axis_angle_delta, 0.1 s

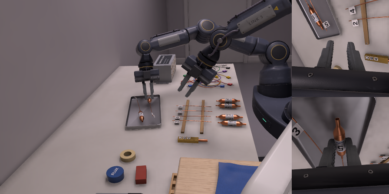R 656 -49 38, -4 43 -90, -100 -9 1, 18. L 510 153 141, 54 -11 -83, -72 45 -53, 24. Camera 576 1041 517, 8 -91 -40, -99 -5 -9

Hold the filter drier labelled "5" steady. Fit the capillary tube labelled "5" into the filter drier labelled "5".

right position: 0.4 0.1 -1.1; rotation: 0.09 -0.82 -0.56 0.2; gripper: 0.0
left position: 0.0 0.0 0.0
